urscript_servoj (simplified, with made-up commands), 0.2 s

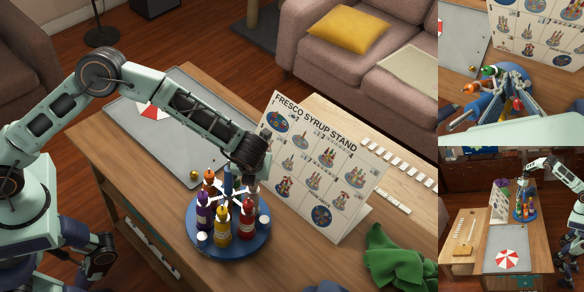R joints -7 49 -36 81 58 66 -109, 648 -47 215, 21 38 -90, 88 -48 0, 6. Torso joints 363. Base. Camera 377 -715 1184, 16 63 -76, 97 -26 -1
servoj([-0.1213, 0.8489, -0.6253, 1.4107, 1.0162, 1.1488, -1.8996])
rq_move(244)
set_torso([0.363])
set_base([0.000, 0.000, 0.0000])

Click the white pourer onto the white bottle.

servoj([-0.1194, 0.8633, -0.6169, 1.4106, 1.0227, 1.1358, -1.9056])
rq_move(255)
set_base([0.000, 0.000, 0.0001])
